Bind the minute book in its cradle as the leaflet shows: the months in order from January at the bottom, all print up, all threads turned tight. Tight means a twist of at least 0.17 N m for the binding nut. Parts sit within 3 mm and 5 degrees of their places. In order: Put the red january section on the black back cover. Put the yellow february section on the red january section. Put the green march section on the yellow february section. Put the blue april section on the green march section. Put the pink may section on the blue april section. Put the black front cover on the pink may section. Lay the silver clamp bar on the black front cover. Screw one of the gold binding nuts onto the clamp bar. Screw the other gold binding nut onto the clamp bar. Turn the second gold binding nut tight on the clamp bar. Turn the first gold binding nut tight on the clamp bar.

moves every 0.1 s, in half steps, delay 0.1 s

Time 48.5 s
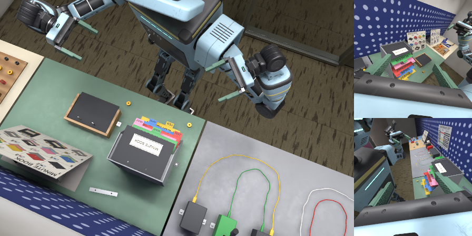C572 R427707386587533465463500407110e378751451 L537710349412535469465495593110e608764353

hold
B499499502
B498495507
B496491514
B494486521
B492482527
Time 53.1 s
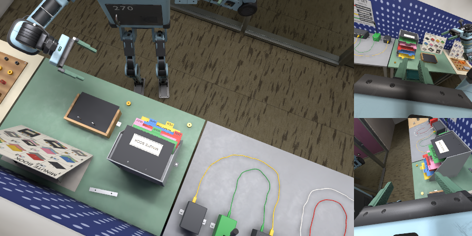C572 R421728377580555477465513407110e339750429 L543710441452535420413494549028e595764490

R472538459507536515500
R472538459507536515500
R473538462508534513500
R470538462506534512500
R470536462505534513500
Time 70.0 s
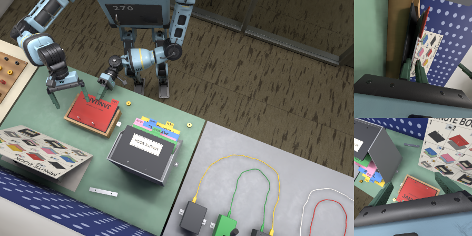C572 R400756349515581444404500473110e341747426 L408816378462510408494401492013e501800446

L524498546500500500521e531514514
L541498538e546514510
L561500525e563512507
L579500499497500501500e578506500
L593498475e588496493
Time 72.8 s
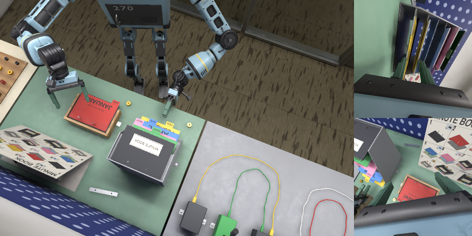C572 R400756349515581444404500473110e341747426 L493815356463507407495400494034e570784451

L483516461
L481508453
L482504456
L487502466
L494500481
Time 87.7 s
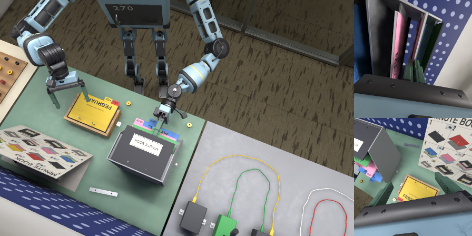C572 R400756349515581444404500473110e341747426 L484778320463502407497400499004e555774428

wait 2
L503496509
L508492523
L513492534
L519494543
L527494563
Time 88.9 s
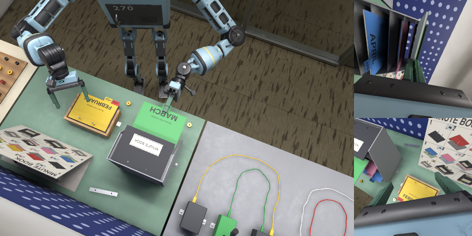C572 R400756349516581444404500473110e341747426 L496775349463503407496400499004e575772445

L466498564
L430498551
L410500545
L404504543e435542467
L400510543e427544469
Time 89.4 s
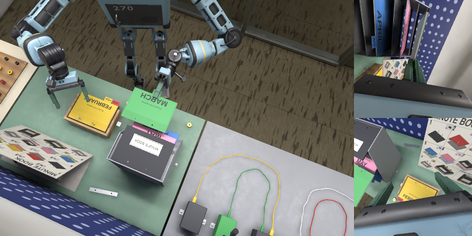C572 R400756349515581444404500473110e341747426 L481775364463502407496400499004e573778447

L403512538e421548474
L403520538e415550482
L403524538e410548489
L404524536e410542493
L403528535e406538498
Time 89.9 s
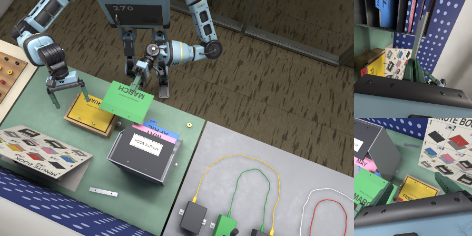C572 R400756349515581444404500473110e341747426 L454780375463502407496400500004e551790441

L401528527502500501500e405532500
L403528518e404524502
L401532507e405516500
L402536498e405508500
L402538490e408500502
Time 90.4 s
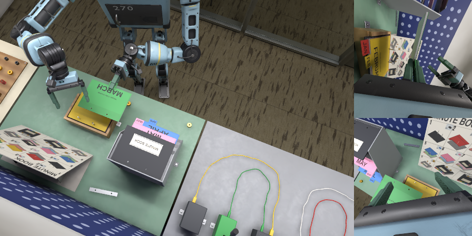C572 R400756349515581444404500473110e341747426 L427789379463502407497400499004e524798440

L410542486e413496503
L430552488e432496507
L452560491
L476554493
L492544497
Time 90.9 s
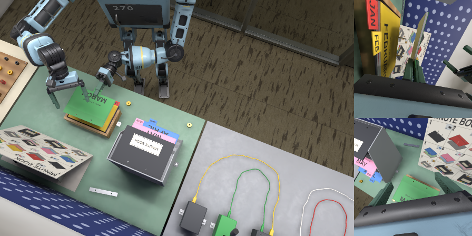C572 R400756349515581444404500473110e341747426 L408802376463502407497400500004e504798442

L500522500
L500506500
hold
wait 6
L502506501
L502510501
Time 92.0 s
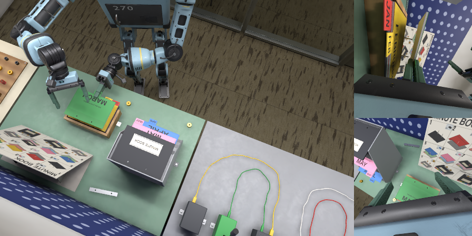C572 R400756349515581444404500473110e341747426 L407806376463502407496400499004e502799443

L502512501
L500508500
L500510500
L500512500
L500514500
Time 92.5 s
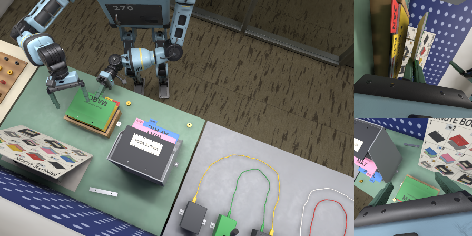C572 R400756349515581444404500473110e341747426 L407809376463502407497400499004e502799444

L500514500
L500512500
L500510500
L500508500
L500508500
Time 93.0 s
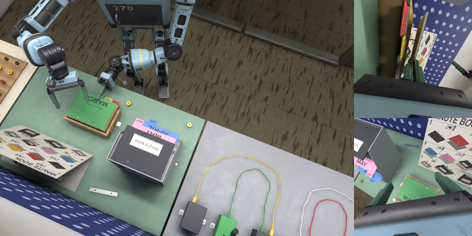C572 R400756349515581444404500473110e341747426 L407812376462502407497400500004e501799445

hold
hold
hold
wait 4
L500498500
L500494500
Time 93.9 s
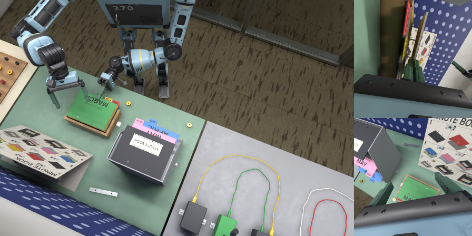C572 R400756349515581444404500473110e341747426 L407813376462501407497400500004e501799445

L499492502
L499494502
hold
L500500500
L500502500
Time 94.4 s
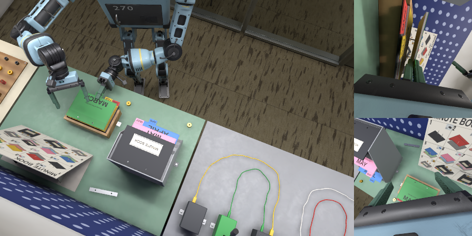C572 R400756349515581444404500473110e341747426 L407812376463502407496400499004e501800445

L500504500
L500504500
L500504500
hold
L499502502
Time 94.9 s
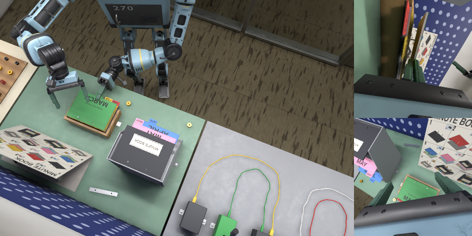C572 R400756349515581444404500473110e341747426 L407813376462502407496400499004e501800445

hold
L500500500
hold
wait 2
L499498497503500499500
L499500497507500497500
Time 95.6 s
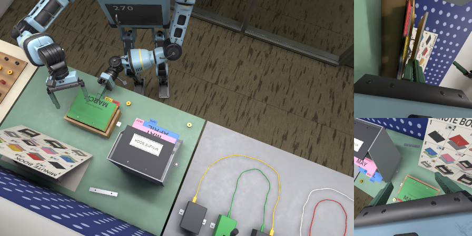C572 R400756349515581444404500473110e341747426 L407813376462502407496400499004e501800445

L498500496508500496500
L498500496509500497510
L498500496507500497509
L499502497
hold
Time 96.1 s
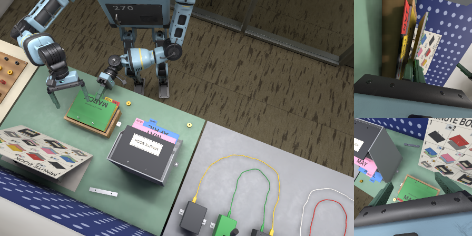C572 R400756349515581444404500473110e341747426 L407813376463509408494400492004e501799445

hold
hold
hold
hold
L505500513
L512500528e518508505
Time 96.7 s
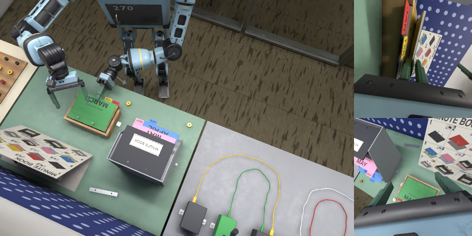C572 R400756349515581444404500473110e341747426 L407813376463510408493401492013e501799445

L518500541
L520498545
L525500549
L534498546499500502515
L556496524497500501500
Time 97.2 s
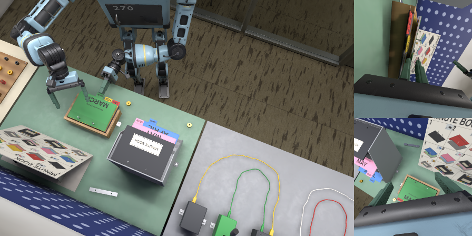C572 R400756349515581444404500473110e341747426 L412813386462510408493401492013e507803449

L578494496e578502496
L595496476497500501500e591492488
L602496466496498502500e594486490
L601494463496498502500e592482493
L599494462496500502500e593476496
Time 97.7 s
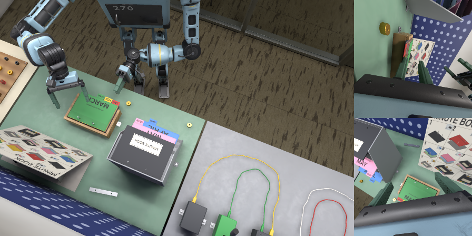C572 R400756349515581444404500473110e341747426 L433812386463508408494400494028e529803449

L602496461e592472501
L602494461496500502500e588468503
L601496463e583466506
L601496463496498499500e578462510
L597496458494498501500e568462511
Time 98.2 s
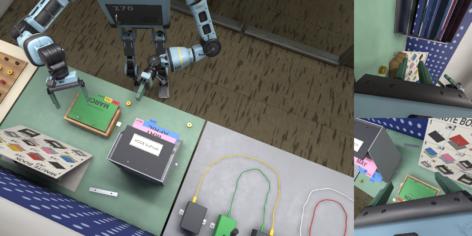C572 R400756349515581444404500473110e341747426 L461811376463505407496400496028e554795449

L594496453496500502500e559462509
L582498445e547466503
L568496437e531470494
L552500432e514478487
L543498428e503484482
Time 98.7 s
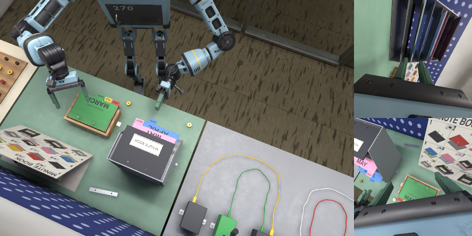C572 R400756349515581444404500473110e341747426 L487809360463502407496400499028e568784450

L531500441e495490482
L518500459e493494485
L508500479e494498491
Le498500496
hold
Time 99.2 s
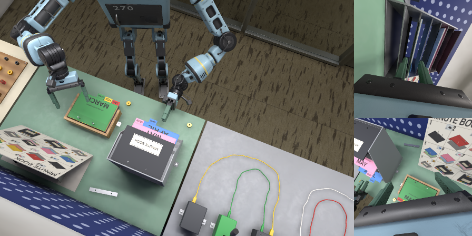C572 R400756349515581444404500473110e341747426 L493809348463503407496400499028e567783447

hold
hold
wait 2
L493500485
L486500471499500502500
L482498459
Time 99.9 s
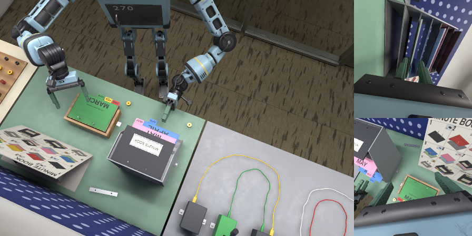C572 R400756349515581444404500473110e341747426 L492809347463503407496400499028e567783446

L482500456
L484498460
L487502469
L493500483e489494485
hold
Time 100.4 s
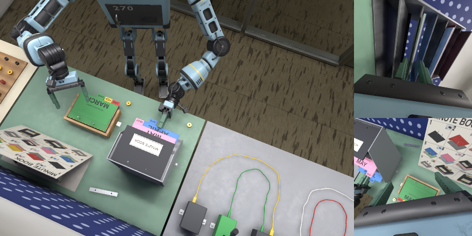C572 R400756349515581444404500473110e341747426 L488809337463502407497400499028e559784440

hold
L502502501500500500472
hold
hold
hold
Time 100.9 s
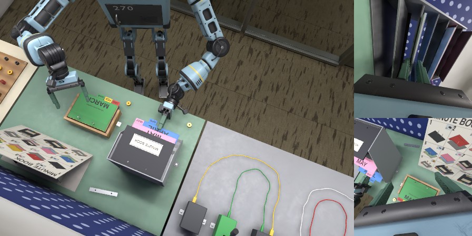C572 R400756349515581444404500473110e341747426 L488809336463502407497400499011e558784439

hold
hold
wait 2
L503496509
L508492523
L513492534
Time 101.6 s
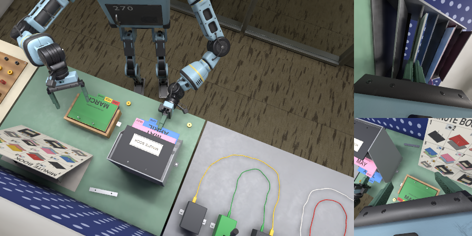C572 R400756349515581444404500473110e341747426 L488809337463502407497400499004e559783439

L520494545
L528494565
L536492586
L540492596498500499500e562480558
L539494598e561476557
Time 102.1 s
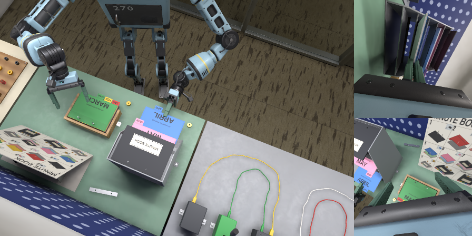C572 R400756349516581444404500473110e341747426 L495807355463503407497400499004e571782449

L521494590e543482550
L497494578
L459488562
L425492552
L405490546
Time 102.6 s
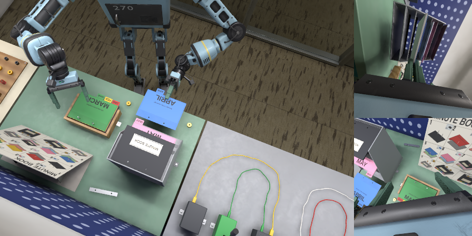C572 R400756349515581444404500473110e341747426 L491805378463502407496400499004e577782460

L400490543e440550478
L398492541e433550478
L399494540e425552482
L399496540e419550487
L399498540e414548491
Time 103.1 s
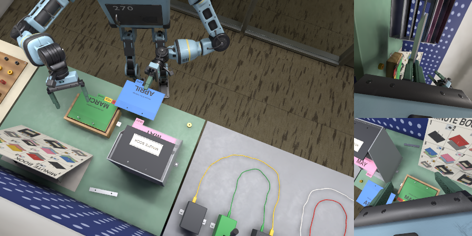C572 R400756349515581444404500473110e341747426 L466803388463502407496400499004e562793455

L399498537e407544494
L397500533e403538496
L394500524502502501500e399530495
L393498511e395520493
L395500493e397510487
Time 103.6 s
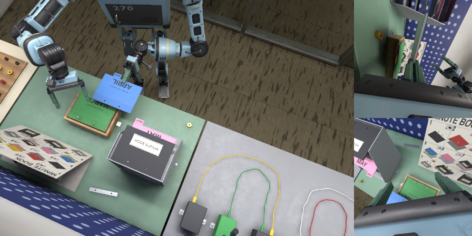C572 R400756349515581444404500473110e341747426 L437803396463502407497400499004e536804454

L397500480e398500483
L407502465e407490479
L423504454e424482476
L442508443
L458512437503502499500
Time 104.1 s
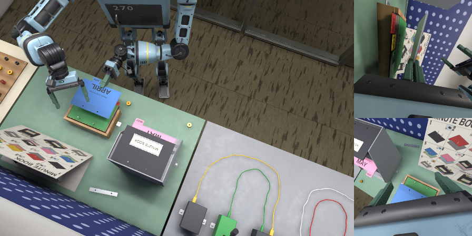C572 R400756349515581444404500473110e341747426 L412804387463502407497400499004e510803449

L473510445
L484508460
L495506479
hold
hold
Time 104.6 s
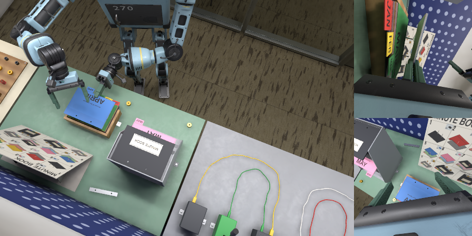C572 R400756349515581444404500473110e341747426 L407806376462503408496400498004e502799444

hold
hold
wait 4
L500500500497498501500
L501502498
L500506500500498500500
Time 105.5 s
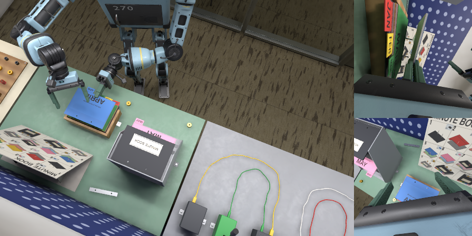C572 R400756349515581444404500473110e341747426 L407807376463502407496400499004e502799445

L502508501
L500510500
L500512500
L500512500
L500512500
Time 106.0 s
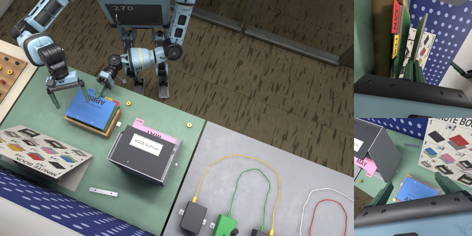C572 R400756349515581444404500473110e341747426 L408809376463503407496400499004e501800445

L500510500
L500510500
L500508500
L499506502
hold
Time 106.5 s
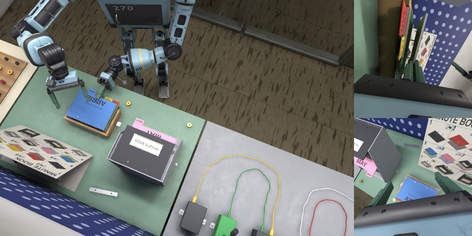C572 R400756349515581444404500473110e341747426 L408812376463502407497400499004e501800446

hold
L500500500
hold
hold
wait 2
L499498497503500499500
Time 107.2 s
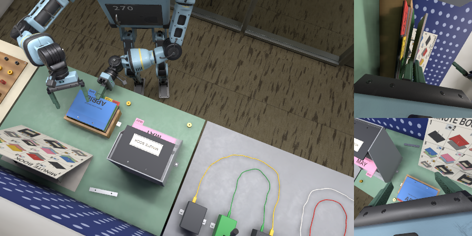C572 R400756349515581444404500473110e341747426 L407812376463503407496400498004e501800446

L499496497507500497500
L499494497508500496500
L498496496507500497510
L498498496504500498509
hold
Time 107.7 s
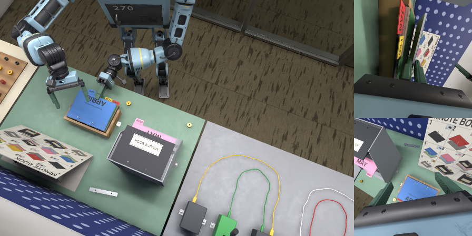C572 R400756349515581444404500473110e341747426 L407812375464509407494400492014e501800446

hold
hold
hold
L505500513
L512500528
L520500541e526514511
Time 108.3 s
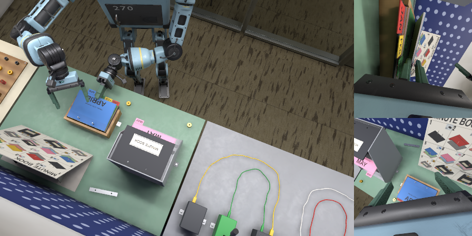C572 R400756349515581444404500473110e341747426 L408812377464510407494401492013e501800446

L527496545500500500515
L543490537
L560484519499500502500
L579478491497500501500
L591472471496500502500e587490483
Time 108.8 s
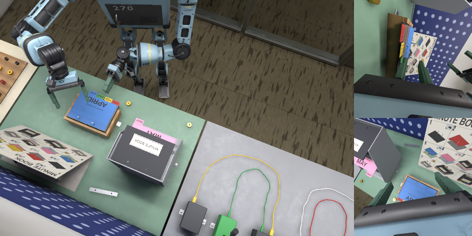C572 R400756349516581444404500473110e341747426 L419809386463509407494400492028e513804449

L595468461496500502500e592480479
L596470460496500502500e591476485
L595470461e589474491
L596470460497500501500e588470493
L593470460496500499500e586466496
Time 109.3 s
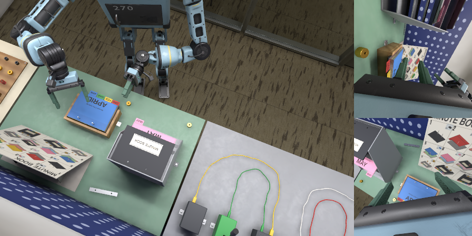C572 R400756349515581444404500473110e341747426 L446800376463507407495400495028e538799446

L595468461494500501500e583462499
L595470461e580458504
L595470458497500501500e576456506
L586472453496500502500e564456506
L578478444
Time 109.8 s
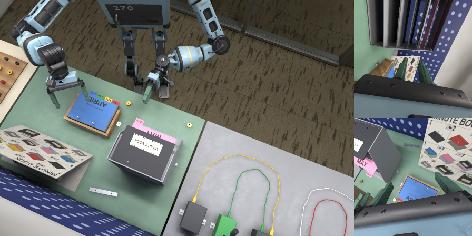C572 R400756349515581444404500473110e341747426 L472792365463503407496400498028e560788446

L566480434497500501500
L551490430
L538492424
L526496423
L514498437
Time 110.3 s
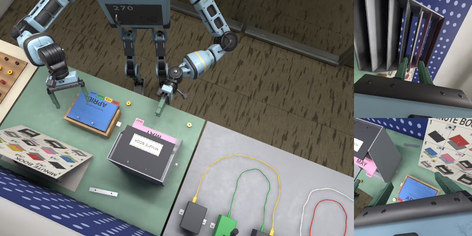C572 R400756349515581444404500473110e341747426 L487788344463502407496400499028e567780443

L510500458
L505500479
hold
hold
hold
hold
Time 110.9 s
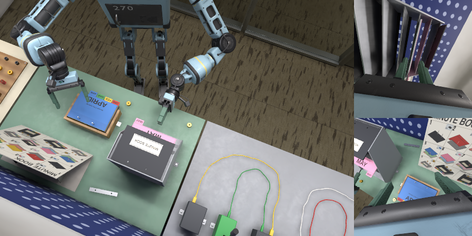C572 R400756349515581444404500473110e341747426 L489788338463502407496400499028e565779440

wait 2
L493500485e492494487
L487500469
L481500457
L480502455
L482500459
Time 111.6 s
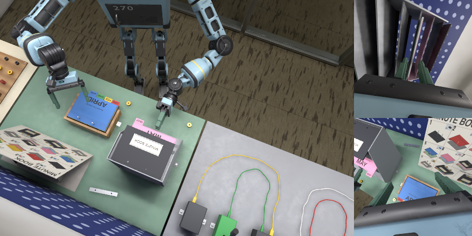C572 R400756349515581444404500473110e341747426 L485788330463502407496400499028e559779435

L487500466
L494498481
L499500494
hold
L500502500500500500472
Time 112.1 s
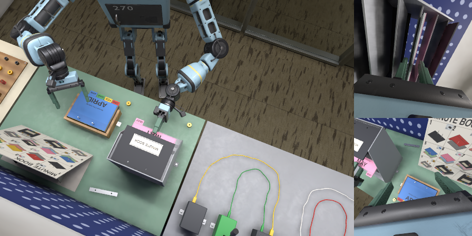C572 R400756349515581444404500473110e341747426 L484788325463502407496400499028e555779432

L500500500
hold
hold
hold
hold
L505496511
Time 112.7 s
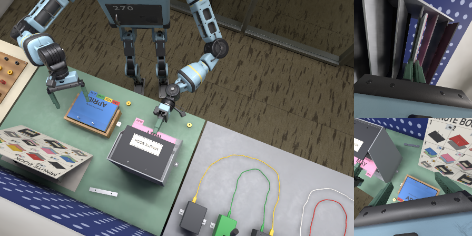C572 R400756349515581444404500473110e341747426 L484788325463502407496400499004e555779432

L508494523
L515492535
L519492547
L530492569e555494540
L537492587e566492553
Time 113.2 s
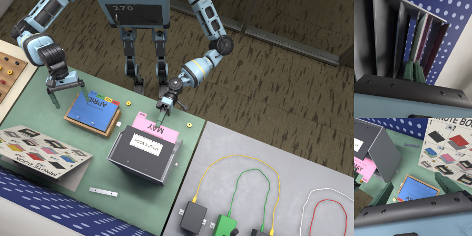C572 R400756349515581444404500473110e341747426 L487787334463502407496400499004e562778436

L542494597e569490562
L537496598e562490565
L519494591
L494494579
L455498561
